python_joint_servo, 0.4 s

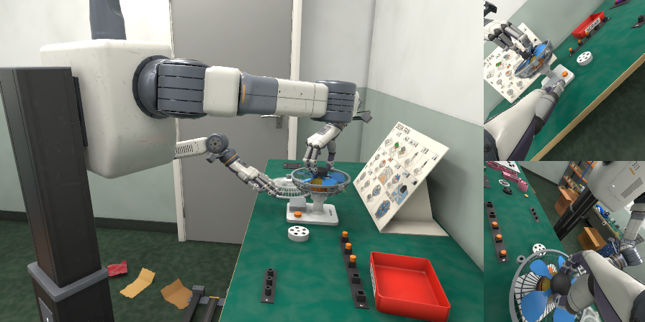R joints 82 30 -90 51 114 -109 -134, 574 -258 1034, 0 0 -100, -92 39 0, 41, tips 14 19 124, 24 74 125, 6 75 125, -10 42 56, -22 41 51. L joints 33 20 -54 99 48 -61 -15, 475 -44 907, 3 -8 -100, -37 93 -9, 29, tips 56 -104 74, 26 -141 100, 4 -153 102, -18 -145 97, -40 -122 85. Torso joints 811. Base. Camera -334 -716 1356, 72 63 -29, 65 -76 -1
right.servo_j([1.438, 0.525, -1.575, 0.882, 1.985, -1.905, -2.332])
right.gripper.move(0.041)
right.move_thumb(0.014, 0.019, 0.124)
right.move_index(0.024, 0.074, 0.125)
right.move_middle(0.006, 0.075, 0.125)
right.move_ring(-0.010, 0.042, 0.056)
right.move_little(-0.022, 0.041, 0.051)
left.servo_j([0.568, 0.355, -0.948, 1.727, 0.846, -1.056, -0.258])
left.gripper.move(0.029)
left.move_thumb(0.056, -0.104, 0.074)
left.move_index(0.026, -0.141, 0.100)
left.move_middle(0.004, -0.153, 0.102)
left.move_ring(-0.018, -0.145, 0.097)
left.move_little(-0.040, -0.122, 0.085)
torso.move(0.811)
base.move(0.000, 0.000, 0.000)

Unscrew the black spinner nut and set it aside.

right.servo_j([1.444, 0.526, -1.571, 0.885, 1.986, -1.913, -2.325])
right.gripper.move(0.026)
right.move_thumb(0.015, 0.031, 0.122)
right.move_index(0.023, 0.068, 0.124)
right.move_middle(0.006, 0.070, 0.124)
right.move_ring(-0.010, 0.041, 0.057)
right.move_little(-0.021, 0.040, 0.052)
left.move_thumb(0.056, -0.104, 0.075)
left.move_index(0.026, -0.144, 0.096)
left.move_middle(0.004, -0.154, 0.102)
left.move_little(-0.040, -0.123, 0.085)
